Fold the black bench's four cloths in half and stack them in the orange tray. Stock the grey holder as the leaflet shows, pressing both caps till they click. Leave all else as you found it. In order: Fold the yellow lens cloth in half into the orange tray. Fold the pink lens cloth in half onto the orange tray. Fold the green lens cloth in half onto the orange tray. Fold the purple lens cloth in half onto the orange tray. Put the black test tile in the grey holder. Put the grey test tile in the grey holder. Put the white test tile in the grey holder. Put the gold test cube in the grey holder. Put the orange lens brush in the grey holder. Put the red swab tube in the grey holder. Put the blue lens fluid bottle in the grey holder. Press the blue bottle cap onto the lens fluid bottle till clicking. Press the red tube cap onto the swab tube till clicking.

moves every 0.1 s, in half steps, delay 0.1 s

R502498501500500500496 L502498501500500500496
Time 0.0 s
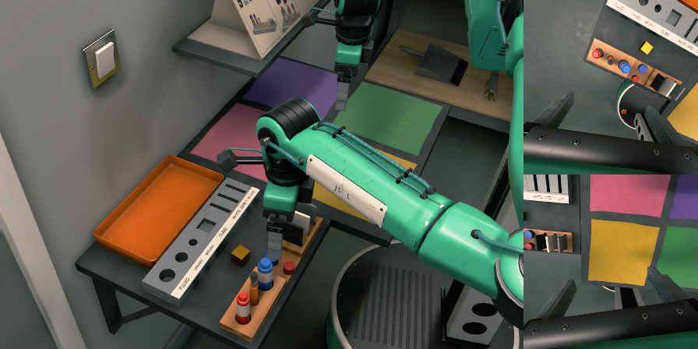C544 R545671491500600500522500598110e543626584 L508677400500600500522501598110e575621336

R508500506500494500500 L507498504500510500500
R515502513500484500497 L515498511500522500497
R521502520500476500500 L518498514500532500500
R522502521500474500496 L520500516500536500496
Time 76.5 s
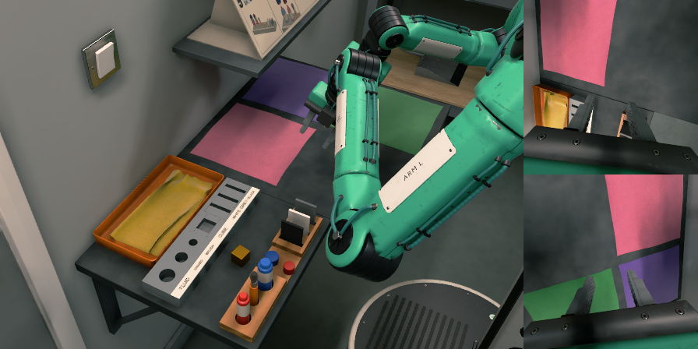C544 R553698528470594516417466545050e653677546 L529698485470594516582534455050e541670387

hold
hold
R483518504 L483518504
R466536512 L466538512
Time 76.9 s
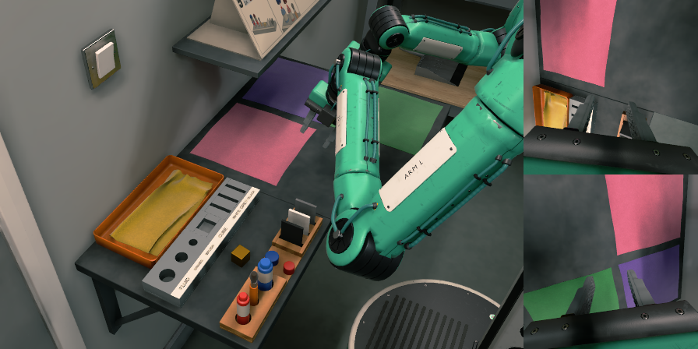C544 R552700529470594516417466545050e653677546 L528699486470594517582534455050e541670387

R457546517 L456550515
R457546517 L457548517
R458544514 L458546514
R458542514 L458546514
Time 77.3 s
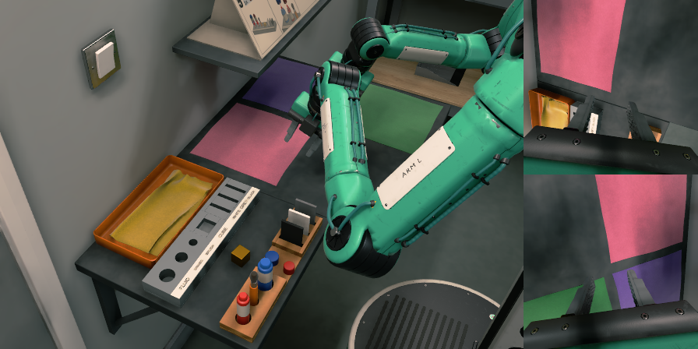C544 R543709532471594516417467545050e649677546 L520708489470594516583534455050e540669388

R458544514 L458546514
R459544516 L459544516
R463542515 L463542517
R469536516 L467538516
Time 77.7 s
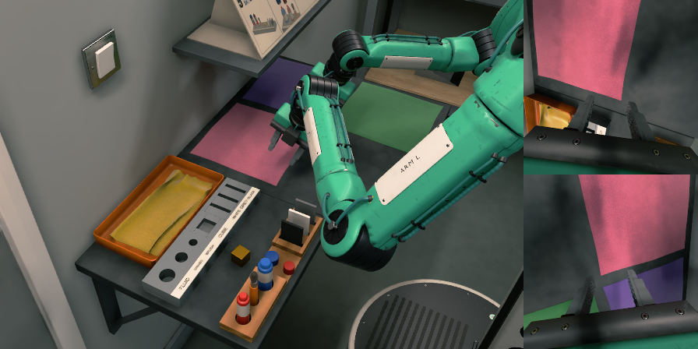C544 R533720536471594516417466545050e641677544 L510720493470594516583534455050e539669392

R471534515 L471534515
R469534518 L469534516
R469534518 L469534518
R471532517 L471534515
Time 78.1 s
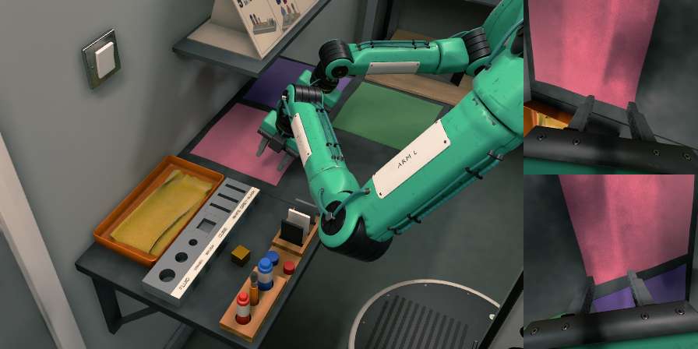C544 R526727540471594516417466545050e635676544 L503727497470594516583534455050e539669397

R482528509 L482528509
R493520504 L495520503
R502510500 L500510500
R504502499
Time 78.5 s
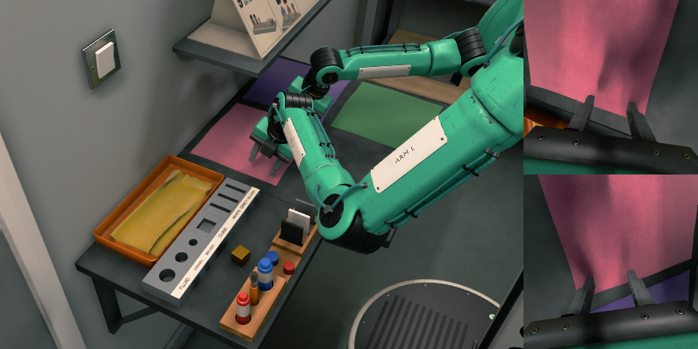C544 R524732541470594516417466545050e633676543 L500732498470594516583534455050e539669399

hold
L502498500
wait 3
R502500500
R500502500 L500500498
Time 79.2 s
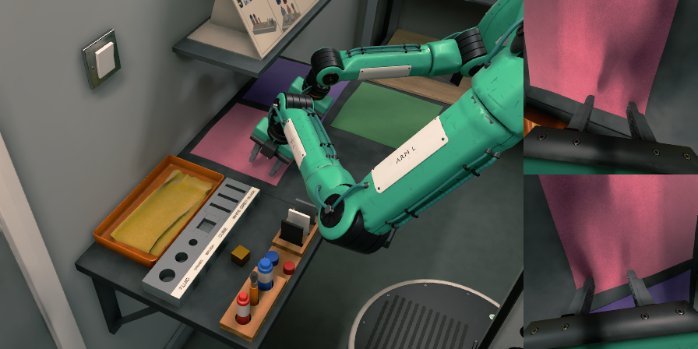C544 R524732541470594516417466545050e633676543 L500732498470594517583534455050e539669399

L500502498
R500500498
hold
L502498500
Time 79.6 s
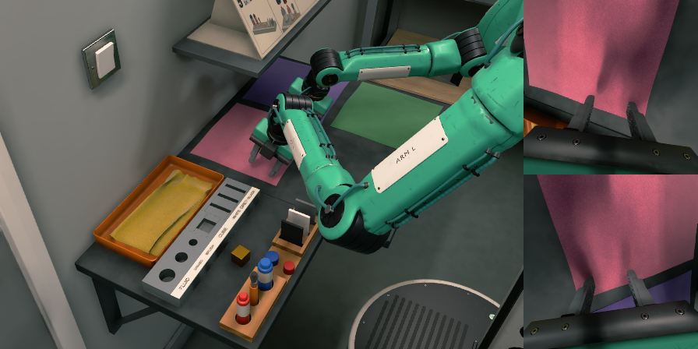C544 R524733541470594516417466545050e633676543 L500733498470594516583534455050e539669399

hold
R502498500
hold
R502500500 L500500500
R500502500
L500500500
R500502500 L502500500
